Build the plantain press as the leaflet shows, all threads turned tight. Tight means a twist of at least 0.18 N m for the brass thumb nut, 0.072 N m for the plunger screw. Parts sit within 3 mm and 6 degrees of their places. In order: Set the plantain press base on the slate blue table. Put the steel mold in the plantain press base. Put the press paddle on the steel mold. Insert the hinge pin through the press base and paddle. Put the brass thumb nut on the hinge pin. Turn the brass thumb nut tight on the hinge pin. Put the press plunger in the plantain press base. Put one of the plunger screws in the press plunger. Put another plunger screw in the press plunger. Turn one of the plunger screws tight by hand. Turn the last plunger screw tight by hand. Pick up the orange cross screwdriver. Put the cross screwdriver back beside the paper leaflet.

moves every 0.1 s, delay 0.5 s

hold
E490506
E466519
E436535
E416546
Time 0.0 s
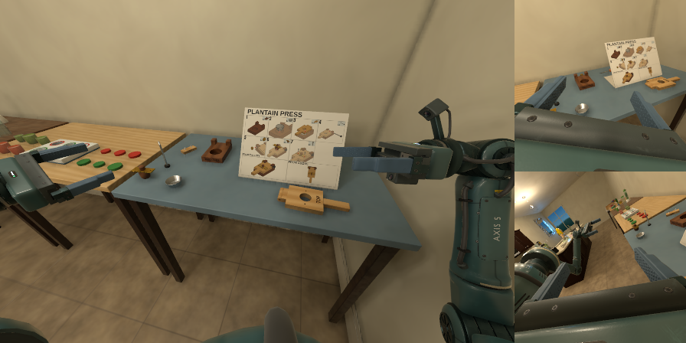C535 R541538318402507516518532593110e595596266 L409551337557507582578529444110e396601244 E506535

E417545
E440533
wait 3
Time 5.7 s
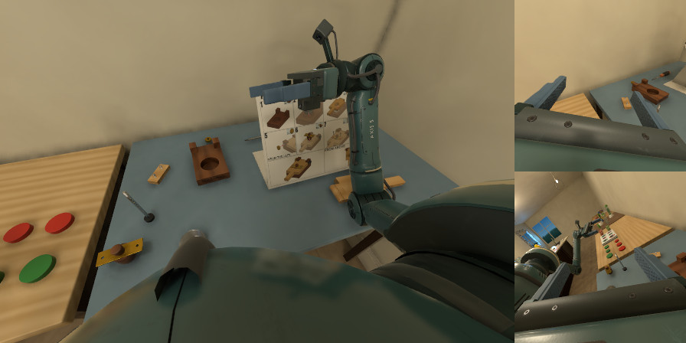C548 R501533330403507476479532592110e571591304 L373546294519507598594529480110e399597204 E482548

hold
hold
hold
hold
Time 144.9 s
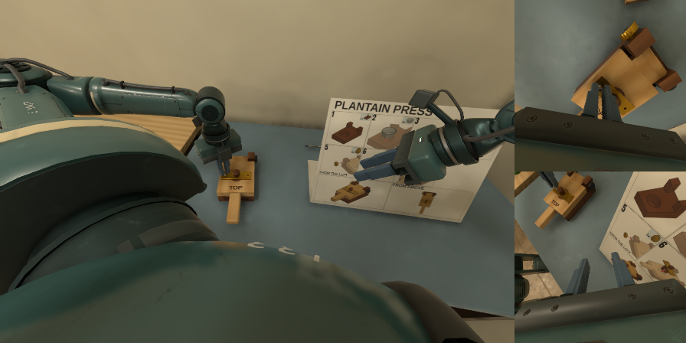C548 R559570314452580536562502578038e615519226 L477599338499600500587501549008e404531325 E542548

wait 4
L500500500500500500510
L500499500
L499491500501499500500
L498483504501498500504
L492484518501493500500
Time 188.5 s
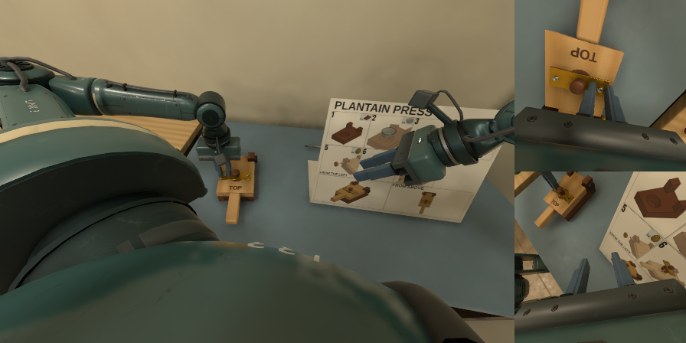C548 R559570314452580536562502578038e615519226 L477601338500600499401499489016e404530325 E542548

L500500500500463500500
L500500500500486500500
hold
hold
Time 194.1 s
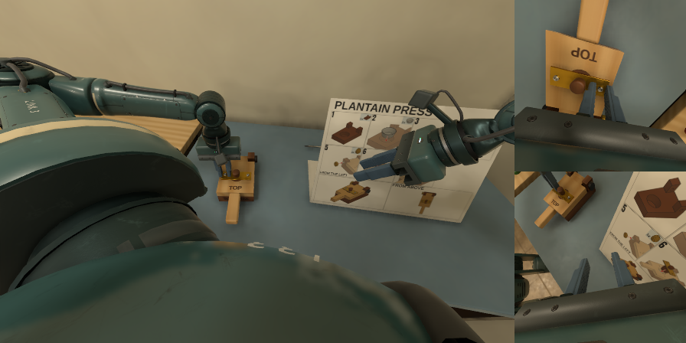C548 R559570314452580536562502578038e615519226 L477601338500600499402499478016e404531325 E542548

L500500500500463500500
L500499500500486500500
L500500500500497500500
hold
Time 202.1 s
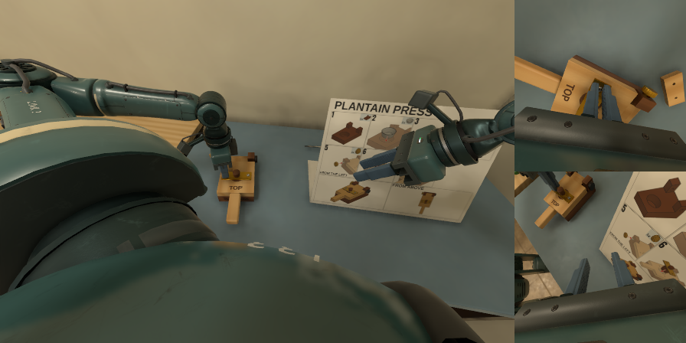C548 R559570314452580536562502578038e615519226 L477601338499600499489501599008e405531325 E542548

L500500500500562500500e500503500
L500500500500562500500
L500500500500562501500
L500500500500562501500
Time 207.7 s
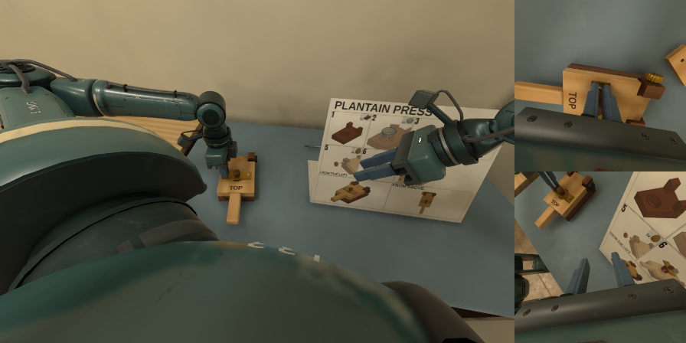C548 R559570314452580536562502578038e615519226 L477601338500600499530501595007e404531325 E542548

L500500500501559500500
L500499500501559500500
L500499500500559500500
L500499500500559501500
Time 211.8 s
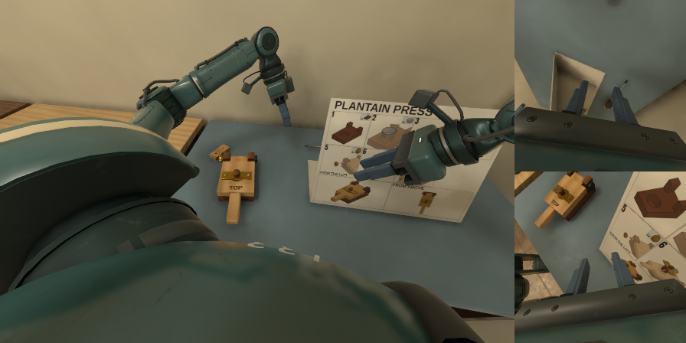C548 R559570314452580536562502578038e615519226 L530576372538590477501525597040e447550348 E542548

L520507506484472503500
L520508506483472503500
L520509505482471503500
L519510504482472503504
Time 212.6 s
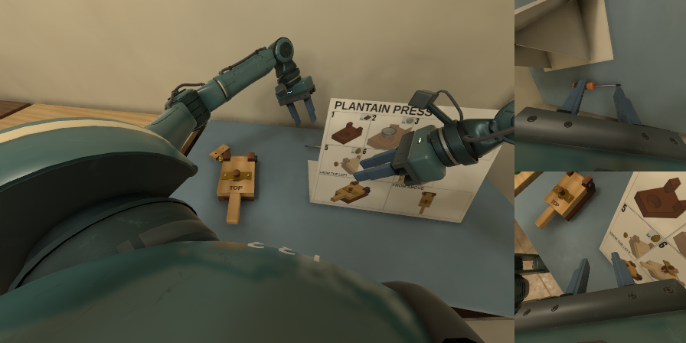C548 R559570314452580536562502578038e615519226 L547581377548583473429555544048e461552349 E542548

L519513503480474501500e508506498
L520512503480473501500
L519513503480473502500
L519513504480473502504
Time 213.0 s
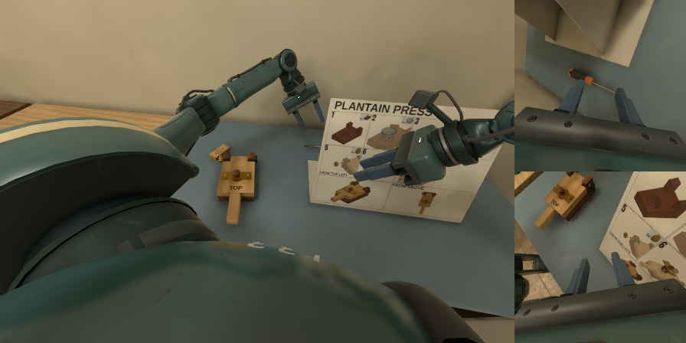C548 R559570314452580536562502578038e615519226 L555585379556578471418558496052e467556348 E542548

L519513504480473501500
L519513504480473501500
L519514504480474502500
L519513505481474502503
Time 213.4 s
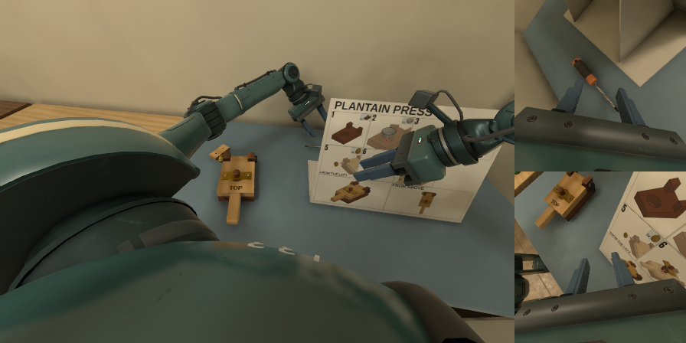C548 R559570314452580536562502578038e615519226 L563591380564571472427547450056e470559347 E542548

L518513504481475501500
L517513503483477501500
L515512502489485501500
L513511500495493501500
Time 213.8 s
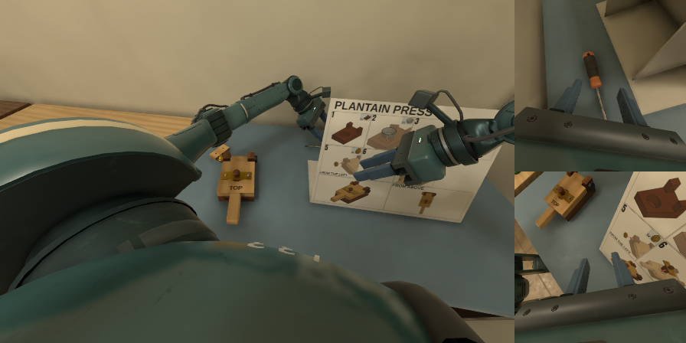C548 R559570314452580536562502578038e615519226 L571597381572566479452524415060e474562345 E542548

L508507499
hold
hold
hold
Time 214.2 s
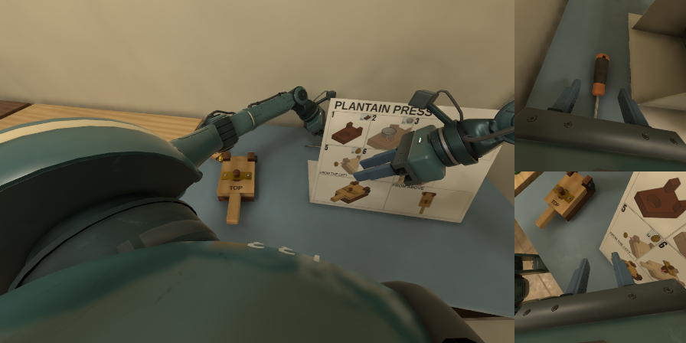C548 R559570314452580536562502578038e615519226 L578601382575564486479503402063e477565343 E542548

hold
hold
hold
L507506498500500500495
L514512496500501500488
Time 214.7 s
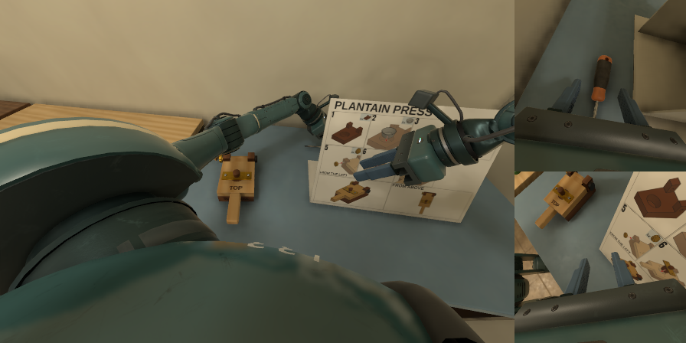C548 R559570314452580536562502578038e615519226 L581604382575564487482500402063e481565342 E542548

L520516495
L520515497500501499497
L517514497
L512511498500500500500
L506505499
L502501499
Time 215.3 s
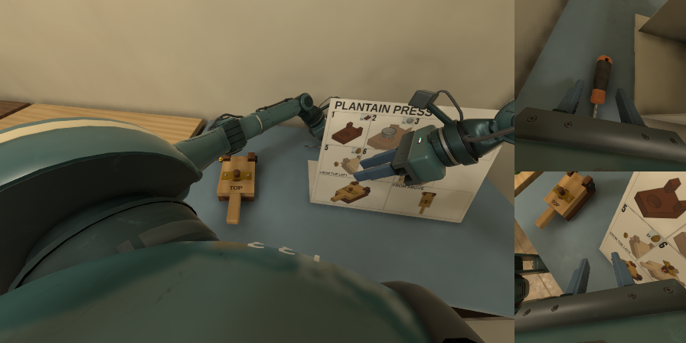C548 R559570314452580536562502578038e615519226 L583606381575565486481500402051e484566341 E542548

hold
L500501500500500500470
hold
hold
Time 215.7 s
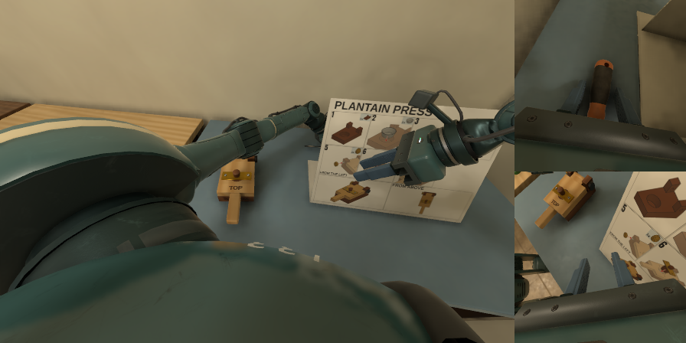C548 R559570314452580536562502578038e615519226 L590612380575564485481500402048e495565337 E542548

hold
hold
hold
hold
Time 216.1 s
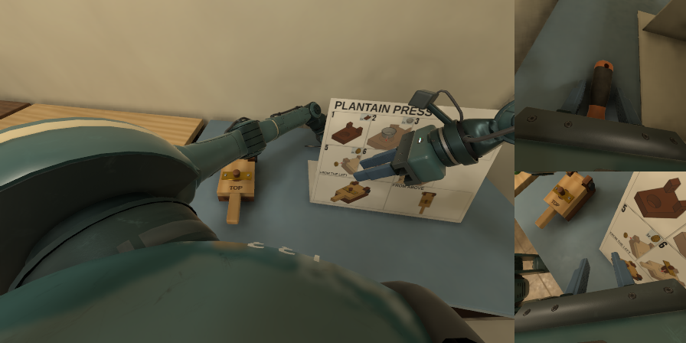C548 R559570314452580536562502578038e615519226 L591613379575564485481500402045e495565337 E542548

hold
L500489500
L501479499
L500477500
L500482499e492493506
L500490500
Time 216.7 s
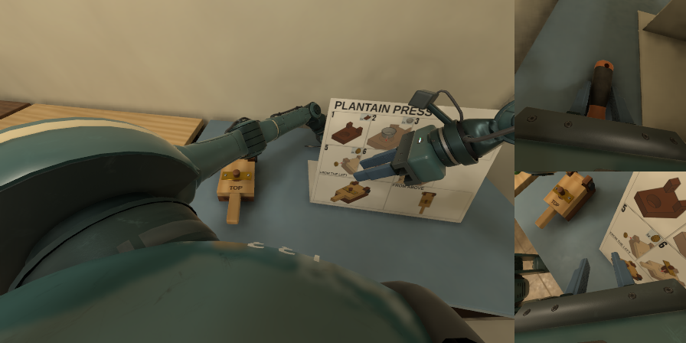C548 R559570314452580536562502578038e615519226 L591613379575564485481500402032e495565337 E542548

L500496500
hold
hold
B500501503
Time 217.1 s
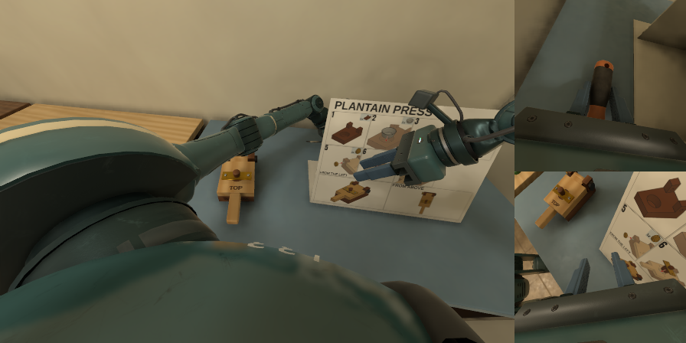C548 R559570314452580536562502578038e615519226 L591605379575564485481500402032e493564339 E542548

B500502513
B499504527
B498506541
B498509553
B498510563
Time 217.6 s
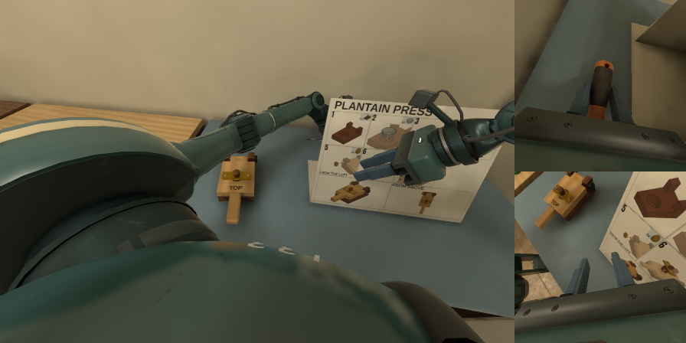C548 R559570314452580536562502578038e615519226 L591604379575564485480500402032e492562340 E542548

B498511571
B497512575
B497512577
B497512575
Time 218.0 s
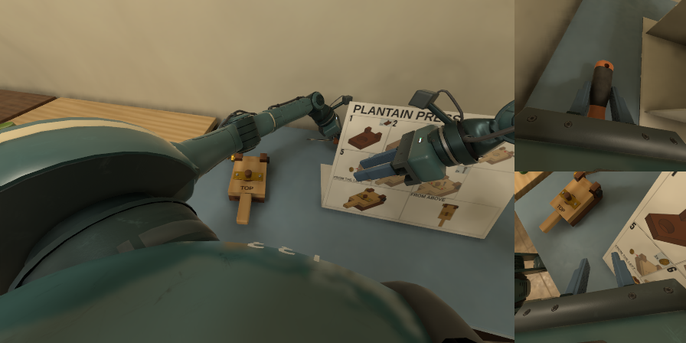C548 R559570314452580536562502578038e616519223 L591604379575564485481500402032e494562340 E542548

B497511571
B498510564
B498508554
B499507543
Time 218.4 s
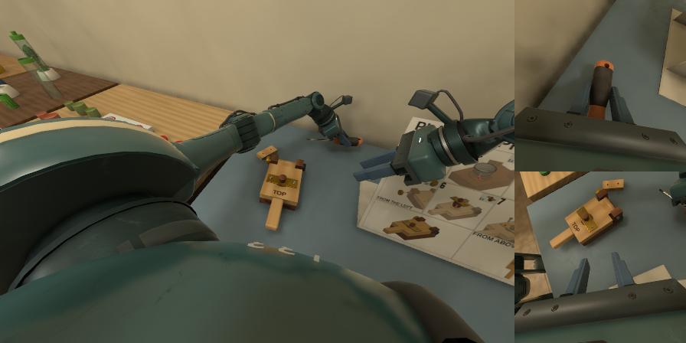C548 R559570314452580536562502578038e616519222 L591604379575564485481500402032e495562339 E542548

B499504529
B499502514
hold
hold
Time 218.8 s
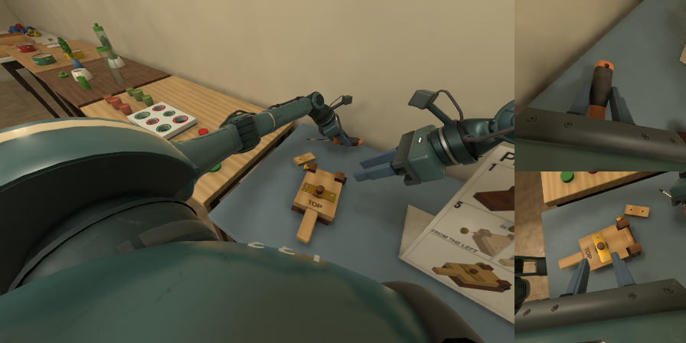C548 R559570314452580536562502578038e615519226 L591604379576564485481500402032e492562340 E542548

hold
hold
hold
hold
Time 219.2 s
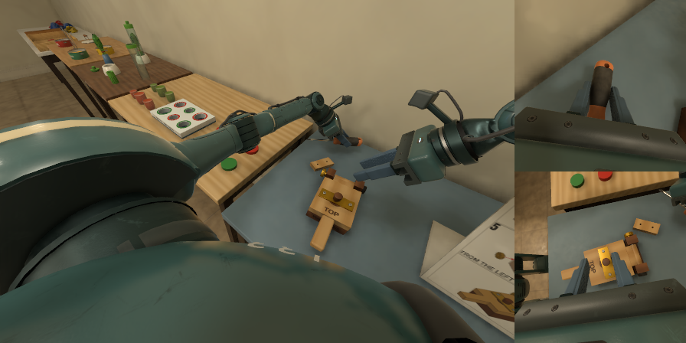C548 R559570314452580536562502578038e615519226 L591604379576564485480500402032e492562340 E542548

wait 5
R499490503500499498503 L496491493499502496500
R499479506500498497506 L491481486499503491500
R498464511501496495500 L483469478498505485500
R497454515502495493505 L478460470497507481500
R497447517503495491500 L475453466497509478500
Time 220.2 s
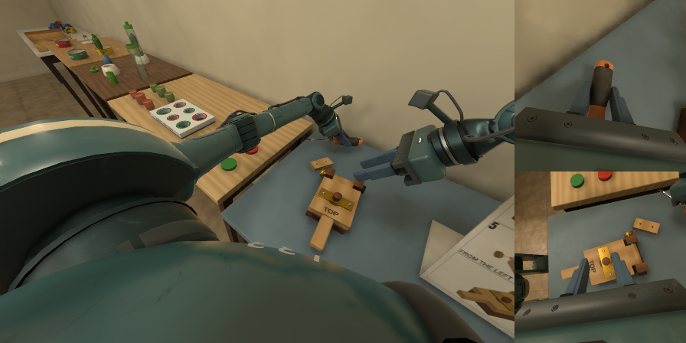C548 R559570314452580536562502578038e615519226 L591604379575564485481500402032e492562340 E542548

R496443518504494491505 L473449464497509476500
R496444518504494491500e475471516 L473449464496509476500
R497447518503495491500e472472516 L472448463496510476500
R497454515503495493500e475478513 L471448464496510476500
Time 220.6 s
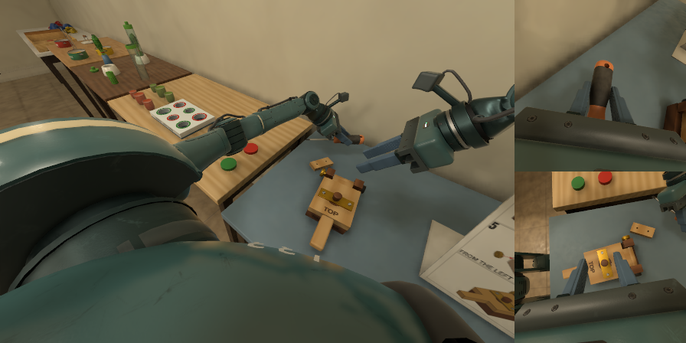C548 R558562316454582535560499580044e613515228 L587596374582554481477501403032e480567342 E542548

R498463512502496494504 L471449465496509476500
R499474508502497496500 L472450465496509476500
R499482506502498497500 L472452467497509477500
R500491503 L475458471497507480500
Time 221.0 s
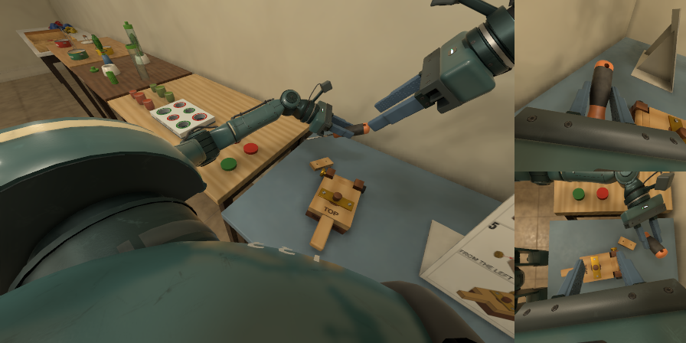C548 R557536325464586535551487585054e601500237 L574573358592520468466506406032e458577339 E542548

L479465476497506483500e498513488
L484474483498505487500
L489482488499504491500
L495490494
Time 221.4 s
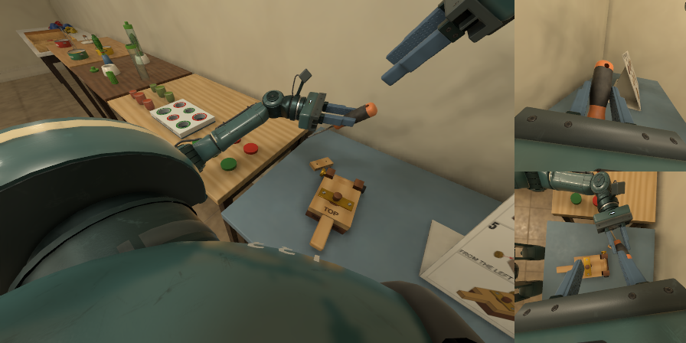C548 R556522329468588536545481587058e595496241 L563555346590491458459513410032e452583334 E542548

hold
L500499500500500499500
hold
hold
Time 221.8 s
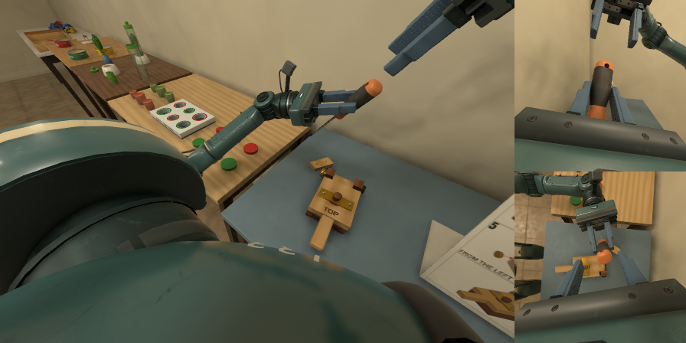C548 R556520330469588536544479587058e593495241 L554540336581468451455520413032e451588329 E542548

hold
hold
R499509500500501499497
R497518501501501499500
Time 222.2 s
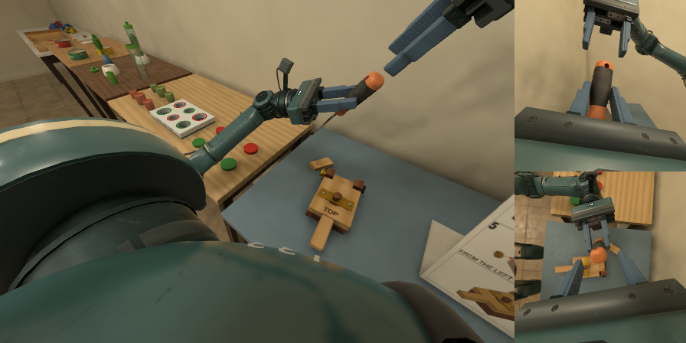C548 R556520330469588537545479587058e593495241 L552537335579465450455522413032e451590328 E542548

R494523504501501499497
R493522507501500500493 L500500500
R493519507
R495515506
R497508503
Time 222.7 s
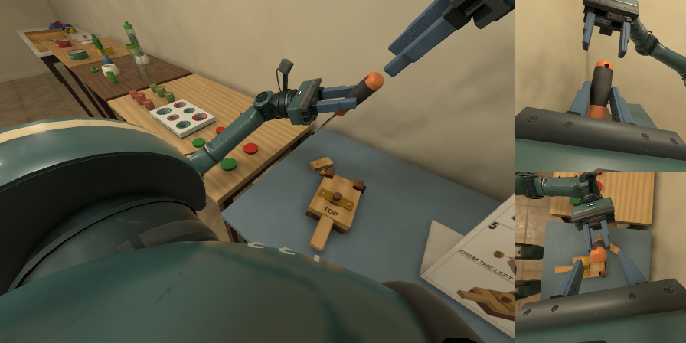C548 R556523330470588537545479587055e595496241 L553537335579465450455522413032e451590328 E542548

R499503501
hold
R501500500500500500460
R500500500500500500460
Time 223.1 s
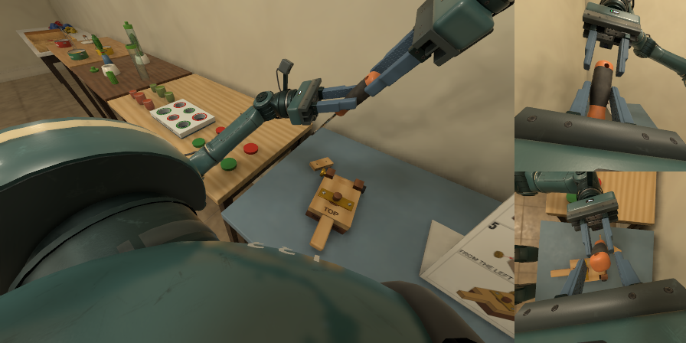C548 R554530332470588538545478586048e595498242 L552537335579465450455522413032e451590328 E542548

R500500500500500500460
R500500500500500500464
hold
hold
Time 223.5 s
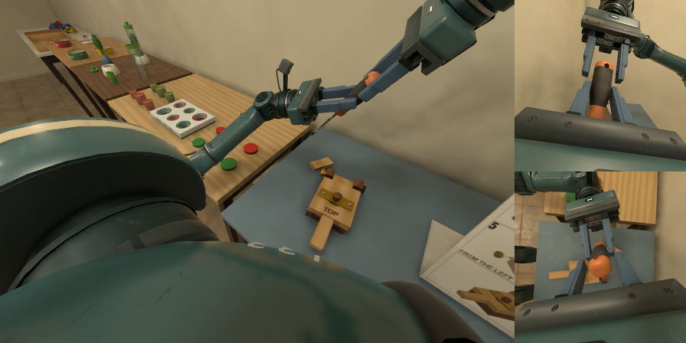C548 R553533333470588538545478587045e595499243 L552537335579465450455522413032e451590328 E542548

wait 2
L500500500500500500525
L499500500
L493503503
L486506508
L480509513
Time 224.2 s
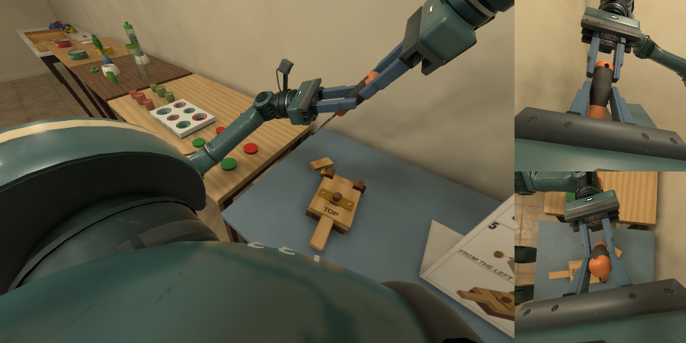C548 R553533333470588538545478586033e595499243 L552537335579465450455522413032e451590328 E542548

R499500499499500499500 L478510514
R499508495495500496500 L481509511
R497517489489500492500 L487506507
R494529482482500486500 L494503504
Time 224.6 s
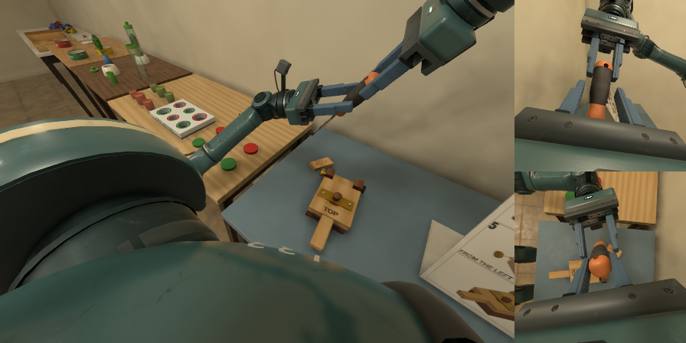C548 R553533333470588538545478587033e595499243 L550538336579465450455522413057e449590327 E542548

R493535476478500482500
R493534477479500483500
R495530481484500487500
R497524489490500492500
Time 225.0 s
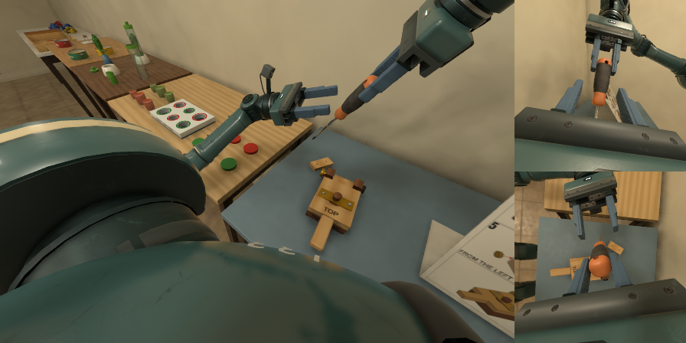C548 R553535332474591533544481588033e594499244 L542542341579465450455522413057e445590326 E542548

R499517495e495501504
R500509499
hold
hold
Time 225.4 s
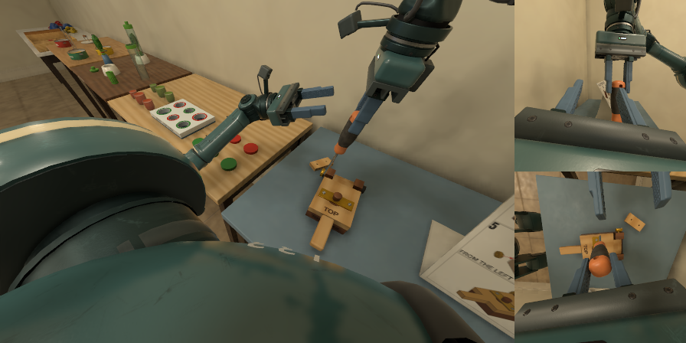C548 R550549323496600505542497591033e585497251 L542542341579465450455522413057e444590326 E542548

hold
hold
hold
hold
